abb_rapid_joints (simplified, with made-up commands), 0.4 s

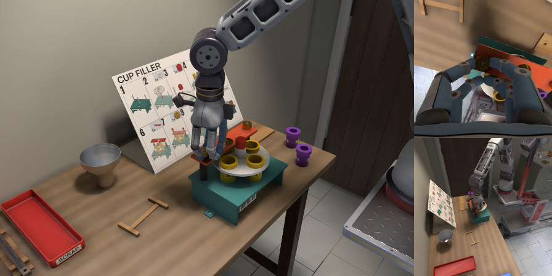R joints -38 24 106 0 50 108, 704 320 162, 0 0 -100, 35 -94 0, 20, tips 18 -18 147, 18 18 146, -18 7 143, -18 -6 143. Torso joints 374. Base. Camera 237 836 657, 57 -61 -55, -74 -68 -1
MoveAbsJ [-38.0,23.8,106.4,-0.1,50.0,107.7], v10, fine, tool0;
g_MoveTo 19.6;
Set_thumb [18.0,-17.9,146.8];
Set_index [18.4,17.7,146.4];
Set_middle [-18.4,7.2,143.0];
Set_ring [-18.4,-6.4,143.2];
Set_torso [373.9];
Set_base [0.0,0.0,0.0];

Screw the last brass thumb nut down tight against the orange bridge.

MoveAbsJ [-39.2,25.0,104.3,-0.3,50.6,159.8], v40, fine, tool0;
g_MoveTo 4.7;
Set_thumb [18.8,-8.6,143.8];
Set_index [17.4,9.0,143.4];
Set_middle [-18.4,8.1,143.1];
Set_ring [-18.4,-6.9,143.2];
Set_base [0.1,0.0,0.0];
